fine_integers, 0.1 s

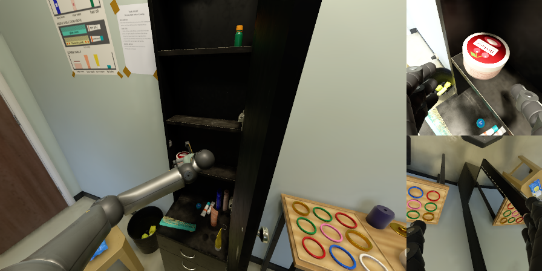R 279 -242 626, 21 31 -93, -44 87 20, 126, tips 0 -75 145, 23 74 147, 0 74 147, -23 74 147. L 685 288 377, 56 59 -58, 74 -68 2, 98, tips 0 59 145, 23 -57 147, 0 -57 147, -23 -57 146. Base. Head 17 25. Camera 141 27 816, 86 27 -43, 30 -95 0
27862,-24203,62566,-6119,27685,3849,12610,0,-7530,14509,2303,7363,14674,0,7363,14674,-2303,7363,14674,68457,28796,37674,-22981,-10267,-12000,9796,0,5880,14472,2303,-5704,14655,0,-5686,14657,-2303,-5692,14645,0,0,0,3018,4373

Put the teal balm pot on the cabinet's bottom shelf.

27881,-24216,62552,-6117,27679,3864,12610,0,-7528,14510,2303,7360,14675,0,7360,14675,-2303,7360,14675,68560,28784,37646,-22978,-10252,-12004,9480,0,5293,14520,2303,-5272,14703,0,-5254,14704,-2303,-5260,14693,2,-6,0,3021,4370
